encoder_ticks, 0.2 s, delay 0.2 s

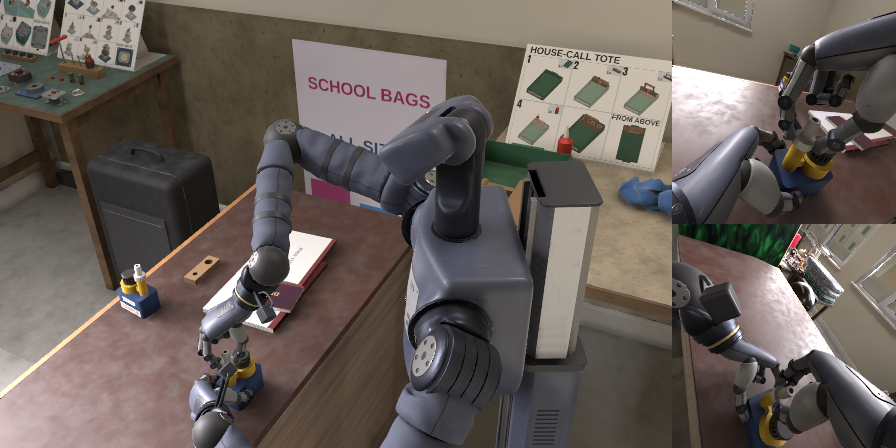R joints 105 27 -111 122 55 -68 93, 471 -28 112, 0 0 -100, 97 22 0, 19, tips 14 30 124, 23 64 125, 6 63 125, -10 42 56, -22 42 51. L joints 32 30 -47 100 79 -47 27, 473 -31 34, -38 -73 -57, -89 46 0, 51, tips 16 -12 124, 24 -78 125, 6 -78 125, -10 -43 56, -22 -42 51. Torso joints 554. Base. Camera 168 968 1078, 6 -83 -55, -100 -4 -5
3243,2361,785,3440,2674,1271,3105,19,14,30,124,23,64,125,6,63,125,-10,42,56,-22,42,51,2407,2393,1517,3190,2952,1515,2350,51,16,-12,124,24,-78,125,6,-78,125,-10,-43,56,-22,-42,51,554,0,0,2048

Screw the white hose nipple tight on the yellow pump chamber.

3219,2200,821,3332,2817,963,3535,4,16,43,121,22,58,124,6,57,122,-10,42,56,-21,41,51,2406,2392,1516,3188,2951,1516,2349,36,17,-30,122,23,-70,124,6,-70,123,-10,-43,56,-21,-41,51,556,0,0,2048
